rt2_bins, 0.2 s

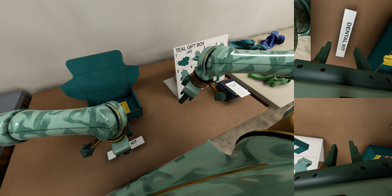R 347 -304 157, 16 7 -98, -41 91 0, 31. L 296 5 95, -1 -1 -100, 100 1 -1, 59. Base. Head -25 52. Camera 159 -32 527, 56 -26 -79, -42 -91 0

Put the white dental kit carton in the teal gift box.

0 128 128 128 128 128 128 183 130 131 107 128 128 128 118 128 128 128 128 128
